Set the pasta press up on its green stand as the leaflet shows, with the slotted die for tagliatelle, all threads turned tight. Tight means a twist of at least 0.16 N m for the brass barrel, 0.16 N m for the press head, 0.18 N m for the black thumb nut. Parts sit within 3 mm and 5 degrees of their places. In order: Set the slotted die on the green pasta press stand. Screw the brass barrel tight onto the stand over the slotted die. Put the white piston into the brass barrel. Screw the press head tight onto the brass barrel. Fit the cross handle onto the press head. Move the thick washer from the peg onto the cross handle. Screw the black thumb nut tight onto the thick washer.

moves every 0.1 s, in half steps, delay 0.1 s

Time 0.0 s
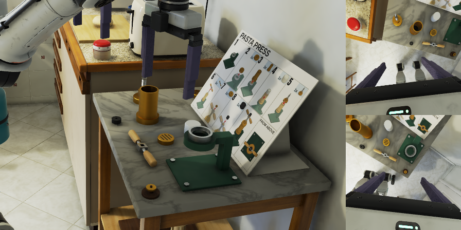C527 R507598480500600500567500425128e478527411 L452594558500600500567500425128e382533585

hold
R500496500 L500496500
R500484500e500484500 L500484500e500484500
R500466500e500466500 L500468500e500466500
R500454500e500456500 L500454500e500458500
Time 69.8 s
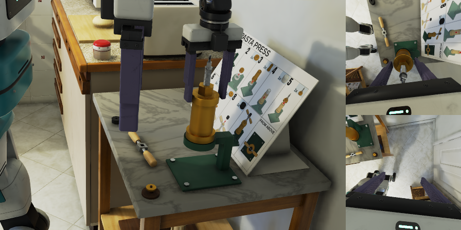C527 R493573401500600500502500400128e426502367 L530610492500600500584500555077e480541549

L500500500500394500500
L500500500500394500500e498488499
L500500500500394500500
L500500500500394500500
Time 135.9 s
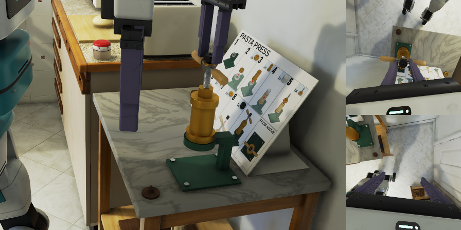C527 R493573401500600500502500400128e426502367 L530585492500600500428500569039e478527545

L500500500500398500500
L500500500500400500500
L500500500500406500492
L500500500500436500500
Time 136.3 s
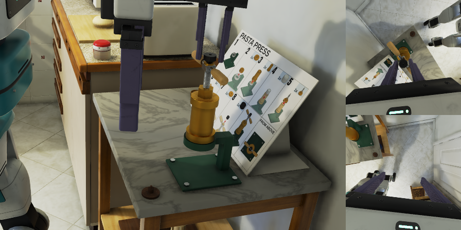C527 R493573401500600500502500400128e426502367 L530585492500600500400500499039e477526545

L500500500500470500500
L500500500500490500492
hold
L500500500500500500492
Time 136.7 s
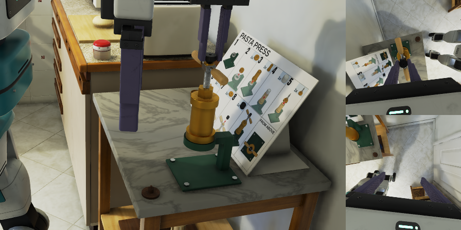C527 R493573401500600500502500400128e426502367 L530585492500600500403500477028e477525545

hold
hold
hold
L500500500500544500500
L500500500500588500500
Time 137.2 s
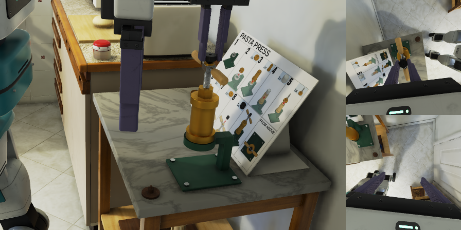C527 R493573401500600500502500400128e426502367 L530585492500600500400500490028e477526545

L500500500500602500500
L500500500500602500500
L500500500500602500500
L500500500500602500500
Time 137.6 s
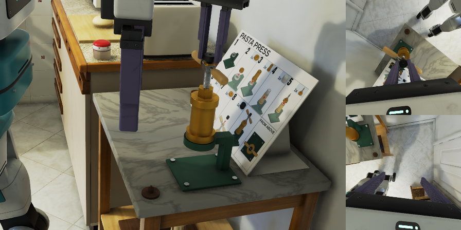C527 R493573401500600500502500400128e426502367 L530585492500600500423500564028e478528545

L500500500500602500500
L500500500500602500500
L500500500500602500500
L500500500500602500500
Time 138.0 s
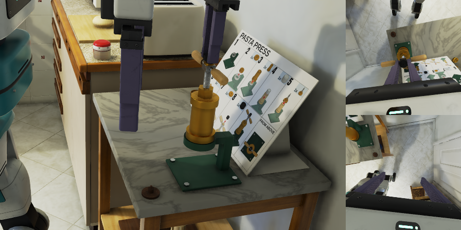C527 R493573401500600500502500400128e426502367 L530585492500600500491500600027e478529545

L500500500500602500500
L500500500500602500500
L500500500500602500500
L500500500500602500500
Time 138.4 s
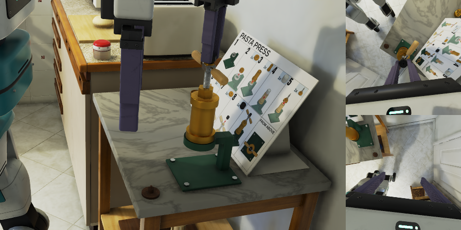C527 R493573401500600500502500400128e426502367 L530585492500600500572500570027e478530545

L500500500500602500500
L500500500500602500500
L500500500500602500500
L500500500500602500500
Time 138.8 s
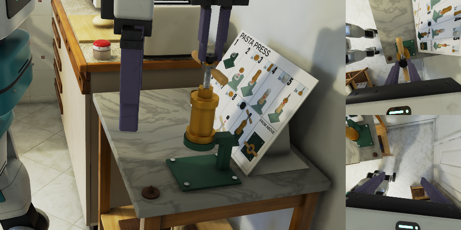C527 R493573401500600500502500400128e426502367 L530585492500600500600500508027e479531545

L500500500500602500500
L500500500500602500500
L500500500500602500500
L500500500500602500500
